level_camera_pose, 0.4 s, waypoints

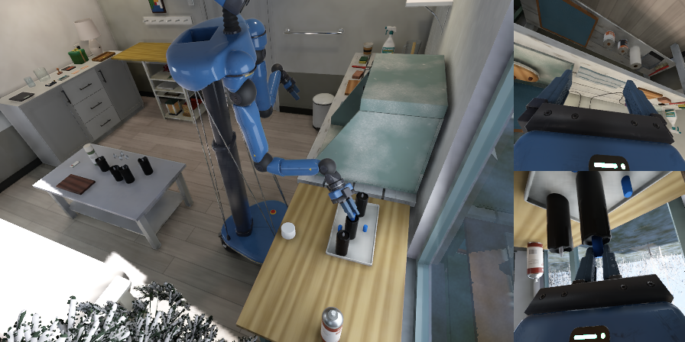R 290 971 774, 40 67 -63, 84 1 54, 17. L 168 943 1819, 56 82 -6, 11 0 99, 94. Base. Camera 1993, -8 66 75, 99 12 0
R572743443540567437584501554017 L542736705556582494511500599094 B500500500

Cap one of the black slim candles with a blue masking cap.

R572745443540567437584501554031
